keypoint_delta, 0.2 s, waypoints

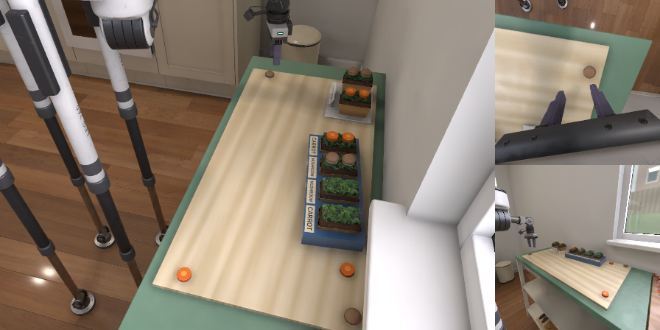R 86 641 1114, 0 100 0, -12 0 99, 45. Base. Camera 1545, 0 71 70, 100 0 0

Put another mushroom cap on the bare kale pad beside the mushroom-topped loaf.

R490535528502501499498501498 B500500500
